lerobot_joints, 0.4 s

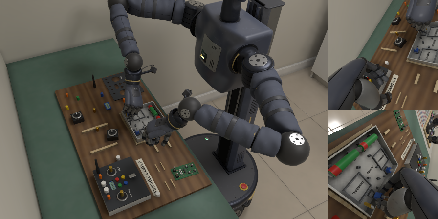R joints 100 33 -115 118 68 -43 -4, 463 -42 58, 37 -20 -91, -1 98 -22, 2, tips 15 35 124, 16 59 125, 7 45 63, -10 42 56, -21 42 51. L joints 78 73 -77 129 75 -59 23, 451 215 138, 0 0 -100, -81 59 0, 23, tips 14 -27 124, 23 -66 125, 7 -65 125, -10 -40 66, -21 -40 59. Torso joints 631. Base. Camera 764 894 1018, -32 -64 -69, -90 44 1
{"right_j1.pos": 100.0, "right_j2.pos": 33.0, "right_j3.pos": -114.5, "right_j4.pos": 118.2, "right_j5.pos": 67.6, "right_j6.pos": -43.2, "right_j7.pos": -4.4, "right_grip.pos": 2, "right_thumb_x.pos": 14.9, "right_thumb_y.pos": 34.7, "right_thumb_z.pos": 123.6, "right_index_x.pos": 15.7, "right_index_y.pos": 58.6, "right_index_z.pos": 125.4, "right_middle_x.pos": 6.9, "right_middle_y.pos": 45.0, "right_middle_z.pos": 63.0, "right_ring_x.pos": -9.9, "right_ring_y.pos": 42.0, "right_ring_z.pos": 56.3, "right_little_x.pos": -21.4, "right_little_y.pos": 41.6, "right_little_z.pos": 51.0, "left_j1.pos": 78.4, "left_j2.pos": 72.5, "left_j3.pos": -76.6, "left_j4.pos": 129.0, "left_j5.pos": 74.7, "left_j6.pos": -59.5, "left_j7.pos": 23.4, "left_grip.pos": 24, "left_thumb_x.pos": 14.4, "left_thumb_y.pos": -27.2, "left_thumb_z.pos": 124.5, "left_index_x.pos": 23.3, "left_index_y.pos": -65.7, "left_index_z.pos": 125.2, "left_middle_x.pos": 6.6, "left_middle_y.pos": -65.4, "left_middle_z.pos": 125.2, "left_ring_x.pos": -9.7, "left_ring_y.pos": -40.2, "left_ring_z.pos": 65.7, "left_little_x.pos": -21.1, "left_little_y.pos": -39.6, "left_little_z.pos": 59.4, "t1.pos": 630.8, "forward.pos": 0.0, "left.pos": 0.0, "turn_left.pos": 0.0}

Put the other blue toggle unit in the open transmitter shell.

{"right_j1.pos": 99.3, "right_j2.pos": 30.0, "right_j3.pos": -114.3, "right_j4.pos": 110.0, "right_j5.pos": 85.8, "right_j6.pos": -44.2, "right_j7.pos": -17.6, "right_grip.pos": 0, "right_thumb_x.pos": 16.4, "right_thumb_y.pos": 47.3, "right_thumb_z.pos": 119.5, "right_index_x.pos": 17.7, "right_index_y.pos": 45.7, "right_index_z.pos": 120.9, "right_middle_x.pos": 6.8, "right_middle_y.pos": 44.4, "right_middle_z.pos": 63.5, "right_ring_x.pos": -10.4, "right_ring_y.pos": 41.6, "right_ring_z.pos": 56.8, "right_little_x.pos": -20.6, "right_little_y.pos": 40.8, "right_little_z.pos": 51.6, "left_j1.pos": 78.4, "left_j2.pos": 72.5, "left_j3.pos": -76.6, "left_j4.pos": 129.0, "left_j5.pos": 74.7, "left_j6.pos": -59.5, "left_j7.pos": 23.4, "left_grip.pos": 24, "left_thumb_x.pos": 14.6, "left_thumb_y.pos": -27.0, "left_thumb_z.pos": 124.4, "left_index_x.pos": 23.3, "left_index_y.pos": -65.3, "left_index_z.pos": 125.3, "left_middle_x.pos": 6.7, "left_middle_y.pos": -65.4, "left_middle_z.pos": 125.2, "left_ring_x.pos": -9.7, "left_ring_y.pos": -40.2, "left_ring_z.pos": 65.7, "left_little_x.pos": -20.9, "left_little_y.pos": -39.6, "left_little_z.pos": 59.6, "t1.pos": 630.8, "forward.pos": 0.0, "left.pos": 0.0, "turn_left.pos": 0.0}
